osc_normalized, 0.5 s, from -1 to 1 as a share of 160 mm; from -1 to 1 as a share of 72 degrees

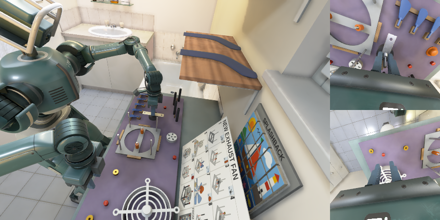R 410 -343 184, -1 0 -100, 0 100 0, 26. L 507 87 98, 0 0 -100, -11 99 0, 16. Base. Camera 622 -532 675, -6 75 -66, 99 15 7

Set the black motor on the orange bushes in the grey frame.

[0.000, 0.000, 0.000, 0.000, 0.000, 0.000, 0.53, -0.100, -0.359, 0.102, 0.002, 0.001, 0.512, 1.00, 0.000, 0.000, 0.000]
